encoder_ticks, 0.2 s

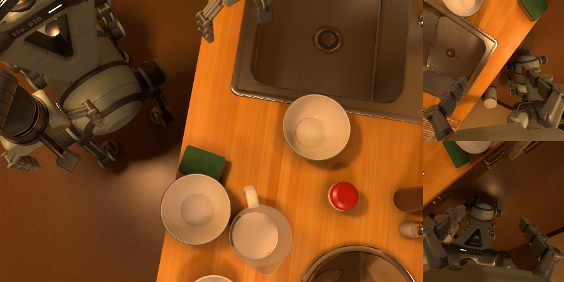R joints 156 12 -127 69 -27 104 -138, 478 -63 1159, 0 0 -100, 0 -100 0, 116. L joints -17 141 45 76 136 -113 24, 460 312 1159, 0 0 -100, 0 -100 0, 116. Torso joints 234. Camera 742 66 1839, -18 11 -98, 58 81 -1
3826,2187,598,2827,1744,3231,474,116,1854,3652,2557,2910,3600,761,2321,116,234

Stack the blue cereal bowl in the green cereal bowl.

3825,2187,599,2827,1743,3232,475,76,1854,3652,2557,2910,3600,761,2321,116,234
